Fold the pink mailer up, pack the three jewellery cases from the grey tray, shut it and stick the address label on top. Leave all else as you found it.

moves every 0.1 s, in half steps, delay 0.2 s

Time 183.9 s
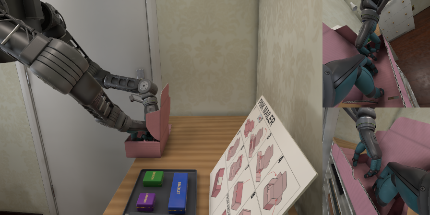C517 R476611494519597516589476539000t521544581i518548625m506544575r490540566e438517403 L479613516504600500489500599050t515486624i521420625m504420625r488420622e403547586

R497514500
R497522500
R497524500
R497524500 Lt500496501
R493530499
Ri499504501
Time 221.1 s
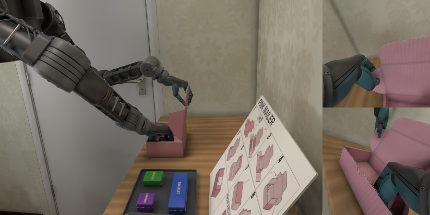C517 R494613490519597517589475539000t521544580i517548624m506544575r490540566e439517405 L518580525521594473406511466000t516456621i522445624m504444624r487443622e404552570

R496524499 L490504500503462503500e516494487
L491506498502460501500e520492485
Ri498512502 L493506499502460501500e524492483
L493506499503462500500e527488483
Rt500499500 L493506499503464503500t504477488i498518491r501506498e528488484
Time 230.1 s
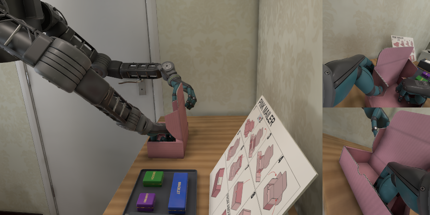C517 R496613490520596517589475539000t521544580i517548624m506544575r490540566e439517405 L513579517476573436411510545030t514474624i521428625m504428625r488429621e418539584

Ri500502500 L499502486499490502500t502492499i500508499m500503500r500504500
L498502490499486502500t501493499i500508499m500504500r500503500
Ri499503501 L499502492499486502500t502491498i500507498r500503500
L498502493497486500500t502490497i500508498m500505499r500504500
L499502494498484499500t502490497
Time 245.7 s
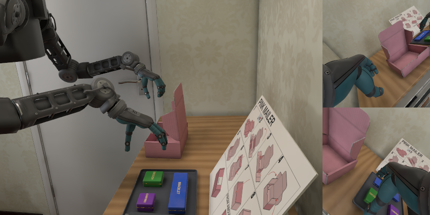C517 R479589442507600500600493497096t515488623i521604625m504606625r487607621e385538379 L484577559509598480411517542044t515483624i521424625m504424625r488423622e372544603

hold
hold
hold
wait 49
R516506484500502500500t500502501i500499500m500497500r500497500
R528512469500504500500t500505502i500497501m500494501r500495500
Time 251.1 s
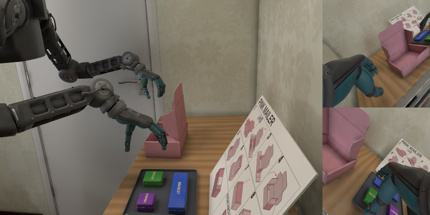C517 R479589442508600499600492497096t515488623i521604625m504606625r487607621e382540382 L484577559509598480411517542044t515483624i521424625m504424625r488423622e372545603

R536514460500504500500t500510503m500498501r500495500
R535516461500504500500t500506501i500499500m500495500r500496500
R536516462500504500500m500496500r500496500
R537514461500504500500t499501499i500499499r500495500
R536514460500504500500t499502500i500502499m500496500r500496500
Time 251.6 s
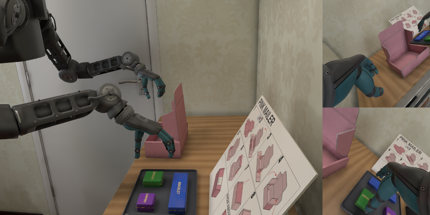C517 R487592433508600499599492493088t516496625i521597627m504600625r488600622e385540381 L483577559509598480411517542044t515483624i521424625m504424625r488423622e372545603

R535514461501504498500t500504500i500497499m500496500r500495500
R535514461500504497500t500504500i500497498m500496500r500496500
R535514461498504499500t500501500i500507498m499500500r500499500
R536514460500506500500t500507501i500504500m500497500r500498500
R536514462t500504500i500498500m500495500r500495500
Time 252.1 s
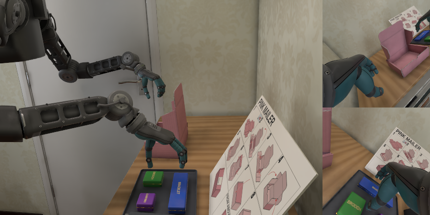C517 R496596423508600499599492490079t515500625i521594626m504595626r488594621e389539380 L483577559509598480411517542044t515483624i521424625m504424625r488423622e372545603

R531514466500504500500t500503500i500489500e521494497
R526510472t500500499i500492499m500495500r500495500e518494497
R519508480498502499500t500502499i500500499m500496500e513498497
R513506487i500498500
R506504492500502500500t500503500i500498500
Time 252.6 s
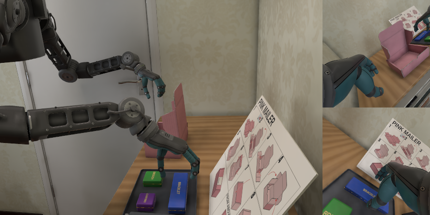C517 R504599415508600499599492487070t515504624i521589626m504588625r488588621e394538379 L484577559509598480411517542044t515483624i521424625m504424625r488423622e372544602

R503500497t500509500i500493500m500497499
Rt500500501i500499500m500500499
Rt500499500m500501500
Rt500496500
hold
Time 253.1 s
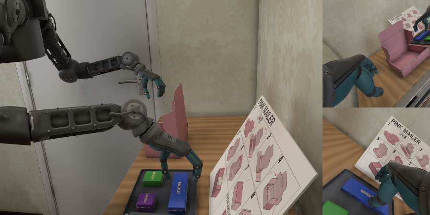C517 R505599414508600499599492486063t515508625i521586626m504587625r488588621e395538379 L484577559509598480411517542044t515483624i521424625m504424625r488423622e372545603

R500504500
R498526499
R498548499500498500500
R497562500
R498558499
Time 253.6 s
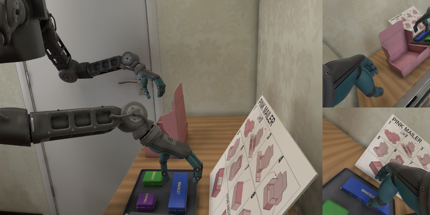C517 R504604414508600499599492487066t515507625i521587626m504588625r488588621e395540381 L484577559509598480411517542044t515483624i521424625m504424625r488423622e372545603

R500538500
hold
hold
Rt500506500i500496500m500494501r500494500
Rt500512500i500490500m500488501r500488500
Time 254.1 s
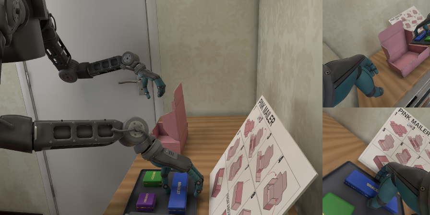C517 R505611414509600498599490487065t515507625i521587626m504586624r488588621e394542384 L484577559509598480411517542044t515483624i521424625m504424625r488423622e372544603

Ri500490500r500488500
Rt500511500m500488500r500488500
Rt500502500i500500499m500497500r500498500
Rt500501499i500497499m500502499
Rt500504499i500496500
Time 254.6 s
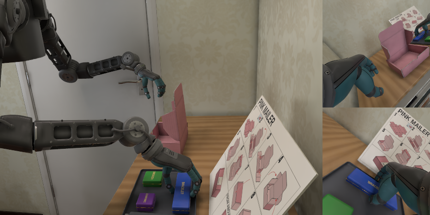C517 R505611414510599499599490487046t515517625i521582626m504575625r488574622e395542384 L484577559509598480411517542044t515483624i521424625m504424625r488423622e372545603

Ri500495500r500499500
hold
Rt500505499i500493499m500497500
Rt500506499i500492499
R499500502500500500500t500507499i500492500m500496500
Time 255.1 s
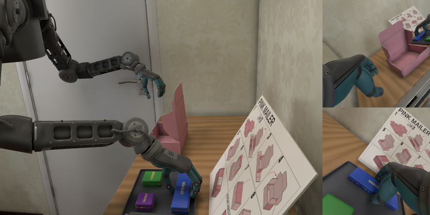C517 R505611414509600499599490487045t515519624i521582625m504577624r488576622e395542384 L484577559509598480411517542044t515483624i521424625m504424625r488423622e372545603

Rt500509499i500492500r500498499
Ri500492500m500496500
Rr500498500
R500500500500500500500r500498500
hold
Ri500494499
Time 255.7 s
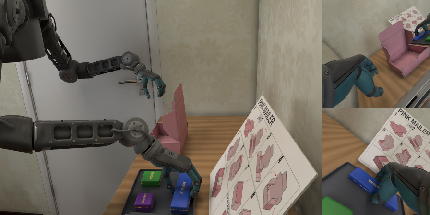C517 R505611414510599499599490487042t516520624i521579625m504575625r487575622e394542384 L484577559509598480411517542044t515483624i521424625m504424625r488423622e372545603

hold
Ri500495499
Rt500504500i500498500m500498500r500499500
Rt500499500i500500501m500501500r500501500
Rt500498500i500503500m500503500r500503500
Rt500496500i500505500m500505500r500505500
Rt500488500i500512499m500512500r500512500
Ri500512499m500513500r500510500
Ri500508500m500513500
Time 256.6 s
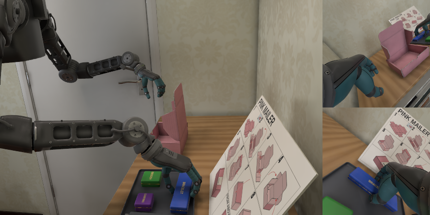C517 R505611414510599499599490487051t516515624i521584625m504579625r487581622e394542384 L483577559509598480411517542044t515483624i521424625m504424625r488423622e372545603

Rt499497500i500499500m501509500
Ri500496500
Ri500496500
Rm500500501
Rm500496501
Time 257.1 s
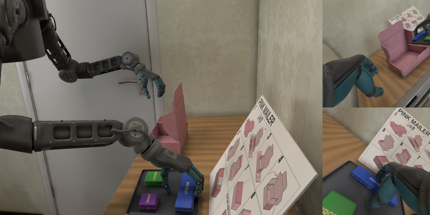C517 R505611414510599499599490487069t515507624i521589625m504592625r487588622e394542384 L484577559509598480411517542044t515483624i521424625m504424625r488423622e372545603

Rm499495500
Rm499495500
Rm500495499
Rm500495500
R497488500500500503500
R493468499
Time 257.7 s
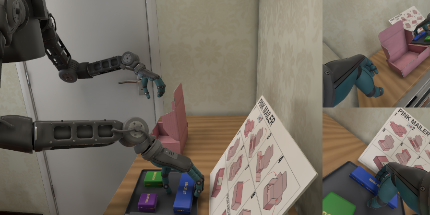C517 R505611414510599499599490487067t515507625i521588625m504589625r487588622e395542384 L484577559509598480411517542044t515483624i521424625m504424625r488423622e372545603

R494452498
R497452497m500501500
R500460500m500502500
R500474500
R500486500
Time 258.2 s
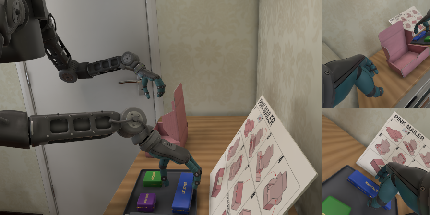C517 R504602414509600499599491487065t515507625i521588625m504586625r487588622e394539380 L484577559509598480411517542044t515483624i521424625m504424625r488423622e372545603

R501492498
hold
hold
hold
R516522500500510500500
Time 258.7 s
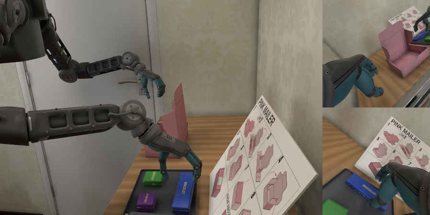C517 R504599414509600499599491487066t515507625i521588625m504587625r487588622e394538379 L484577559509598480411517542044t515483624i521424625m504424625r488423622e372545603

R530546499500518500500
R526564500500514500500
R510562500500506500500
R500542497
hold
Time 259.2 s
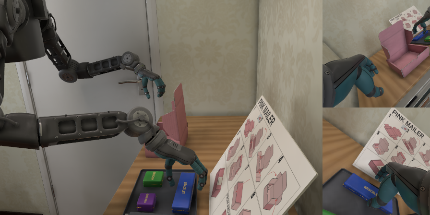C517 R508609413508600498597491479066t515507625i521588625m504587625r487588622e397545387 L484577559509598480411517542044t515483624i521424625m504424625r488423622e372545603

Rt501506500i500493500m500494500r500494500
Rt501512500i500487500m500488500r500488500
Ri500488500m500488500r500488500
Rt500512500i500488500m500488500r500488500
Rt500499500i501500500m500500499r500496500
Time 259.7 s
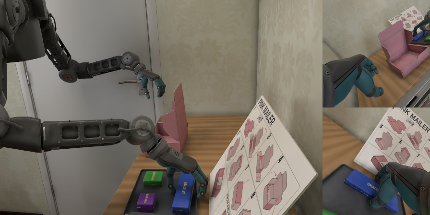C517 R508612413508600498597492478055t515509624i521579625m504580626r487580622e397545388 L484577559509598480411517542044t515483624i521424625m504424625r488423622e372545603

Rt500502500i500499500m500500499
Rt501505499r500499499
Rt501509499i500494499m500496499r500498499
Rt501510499i500493499m500495500
Rt501510499i500492499m500494500
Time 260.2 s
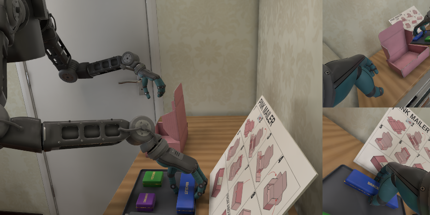C517 R509612413508600498597491478046t515515624i521575625m504577625r487575622e397545388 L484577559509598480411517542044t515483624i521424625m504424625r488423622e372545603

Rt501511499
R496496502i500493499m500495499
R496458502
R495416503e500474466
R486396517
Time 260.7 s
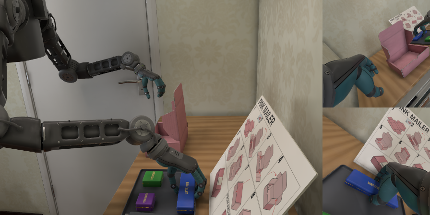C517 R508609414508600498597491478041t515516624i521572625m504574625r487575621e397544387 L483577559509598480411517543044t515483624i521424625m504424625r488423622e372545603

R471410538
R450450567
R438480584
R431498593
R430500595t499511498e469524534
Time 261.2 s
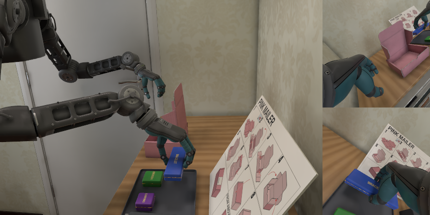C517 R498592428509600498597491478041t516516624i521572625m504573625r487574621e392543385 L483577559509598480411517542044t515483624i521424625m504424625r488423622e372545603

R430500595e471524535
R430500595e471526541
R430500595e472526547
R434500596e476526551
R453500601e492530563
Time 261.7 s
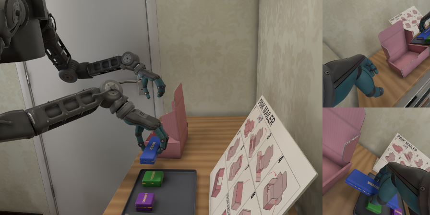C517 R481592449509600498597491478041t515517624i521572625m504573625r487574621e384550395 L483577559509598480411517543044t515483624i521424625m504424625r488423622e372545603

R475502609e510534579
R502500613e531536591
R521500613e545532597
R532500612502500501500e556524595
R541500611e583510576
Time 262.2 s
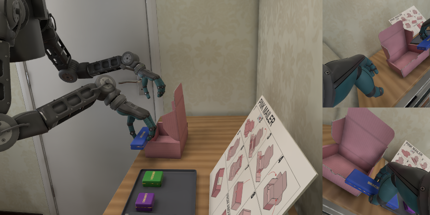C517 R476592477509600498597491479041t515517624i521572625m504573625r487574621e388558415 L483577559509598480411517542044t515483624i521424625m504424625r488423622e372545603

R561502592e614494547
R585506567t498511498r501498500e626482529
R591528541e610476518
R578556525e581476515
R548588508e539486512
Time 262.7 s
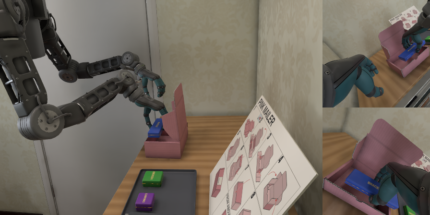C517 R493594498508600498597491478041t515516624i521572625m504573625r488575622e414556428 L484577559509598480411517542044t515483624i521424625m504424625r488423622e372545603

R522600502e508498512
R501572498e495504506
R498530499
hold
hold
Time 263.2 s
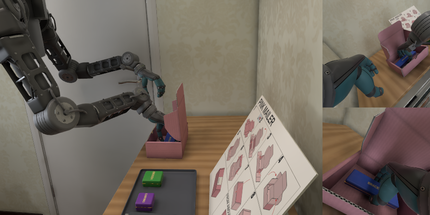C517 R500611499508600498597492478041t514516624i521572625m504573625r488575622e419555430 L483577559509598480411517542044t515483624i521424625m504424625r488423622e372545603

hold
R500504500
R500508500t500511499
R500512500
R500500500
hold
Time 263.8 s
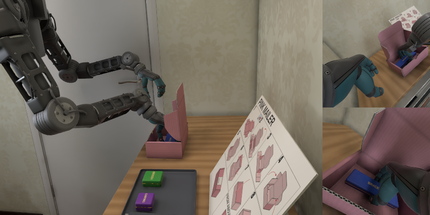C517 R500612499508600498597491478041t514516624i521572625m504573625r488575622e418555431 L484577559509598480411517542044t515483624i521424625m504424625r488423622e372545603

hold
hold
Rt502512498i500496499r499498500
hold
Rt501509499r500498500
Rt500503500i500498500m500499500r501499500
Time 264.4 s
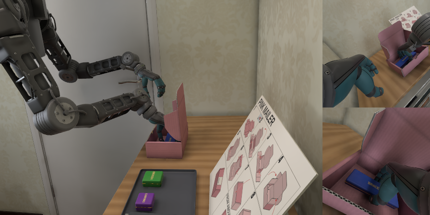C517 R500612499508600498597492478041t514516624i521572625m504573625r487575622e418555430 L484577559509598480411517542044t515483624i521424625m504424625r488423622e372545603

R499498502t499498500i500501500m500501500r501501500
Rt499496500i500503500m500503500r500504500
R499496502500500497500t499495500i500505500m500505500r500506500
R498494499498500490500t500495500i500508500m500507500r500507500
R497490500495500481500t500498500r500504500
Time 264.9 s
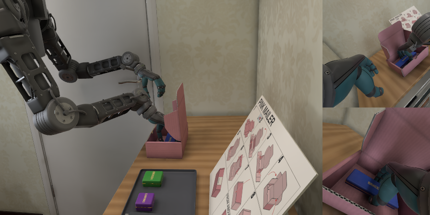C517 R499612499509600498597491478048t514513624i521575625m504576625r488578622e418555431 L484577559509598480411517542044t515483624i521424625m504424625r488423622e372545603

R494490501493500474500t501500500
R494490501493500471500
R494492501493500471500
R497492500494500472500t500506500i500495500m500495500r500495500
R506496499495500475500
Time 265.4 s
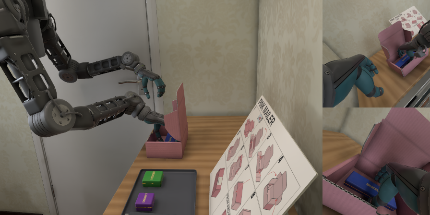C517 R499609499530595493593470480055t515511624i521581625m504582625r488582622e415556429 L483577559509598480411517542044t515483624i521424625m504424625r488423622e372545603

R515500494494500479500t500510500i500491500m500491500r500491500
R521502497495500481500t500503500i500499500m501500500r500495500
R521504497497500482500t501507500i500497500m501499500r500495500
R514502499497500487500t501511498i499495499m500497499r500497500
hold
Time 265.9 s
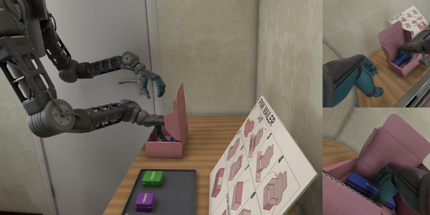C517 R503608498547588490586452481041t515519624i521575625m504576625r488573622e416556430 L484577559509598480411517542044t515483624i521424625m504424625r488423622e372545603

Rt500509498i500494499m500495499
Rt500506499i500496500m500497500
Ri500496500m500497500
Rt500504500i500497500m500497500
R498500499t499492502i500503501m500500501
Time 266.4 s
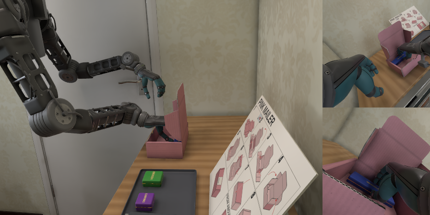C517 R504608498549586489584450482021t516532622i521567624m504570624r488571622e416556430 L483577559509598480411517542044t515483624i521424625m504424625r488423622e372545603

R472482503502498510500
R438460509505494519500t499491502e477504468
R421438508504486524500e474502450
R425428500502478525500t500499500e478498438
R437432482501472521500e484492425
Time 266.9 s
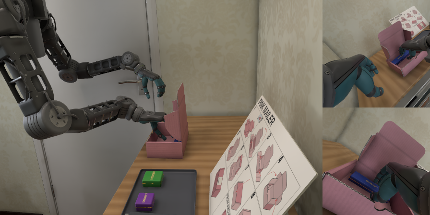C517 R492600499538592494591461486031t515523625i521569625m504570625r488571622e412556424 L483577559509598480411517543044t515483624i521424625m504424625r488423622e372544603

R446446465499468520500e490480411
R455466445497464516500
R464480431497464513500
R470494421498462512500
R474498419498462512500
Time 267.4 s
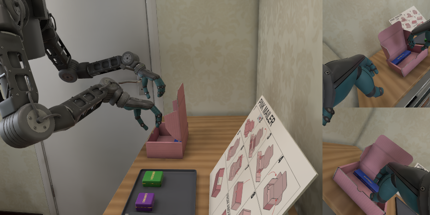C517 R479590488525597502596475514031t515524624i521569625m504570625r488571622e409550401 L484577559509598480411517543044t515483624i521424625m504424625r488423622e372544603

R474498419497462510500
R474498419497462510500t500499500i500502500m500502500r500501500e511396390
R478502417496462507500
R488504415495462506500t500497500i500504500m500504500r500503500
R495508415495462503500t500497500
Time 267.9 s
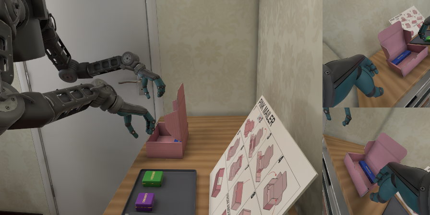C517 R473590469516599506589483543033t515523624i521571625m504571625r488572622e410527372 L483577559509598480411517542044t515483624i521424625m504424625r488423622e372545603

R503510414493464499500t500496500i500503500m500503500r500503500
R509514417493464496500t501496500i500503500m500503500r500504500
R510514422495466496500m500503500
R509510445497478497500
R505504475498490499500t500499500
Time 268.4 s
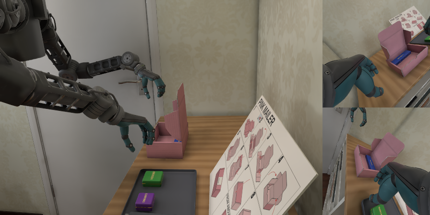C517 R473592448515599505570485570042t515518624i521576625m504576625r488577622e412502359 L484577559509598480411517542044t515483624i521424625m504424625r488423622e372545603

hold
hold
hold
hold
Re487512500
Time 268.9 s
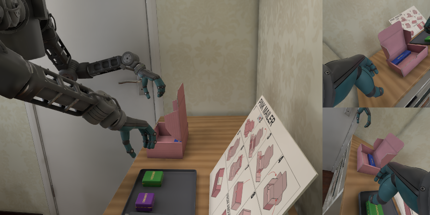C517 R474592444516599505567485573044t515517624i521576625m504577625r488577622e412499359 L484577559509598480411517542044t515483624i521424625m504424625r488423622e372545603

Re476520498
Re472526500
Re470526501
Re469528503
Re465532505
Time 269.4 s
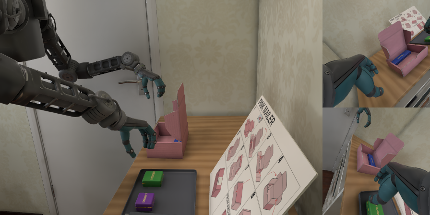C517 R474592445516599505567485573044t515517624i521576625m504577625r488577622e407503359 L484577559509598480411517542044t515483624i521424625m504424625r488423622e372545603

Re462538508
R500500497e458540510
Re456542513
Re452546517
Re451548522
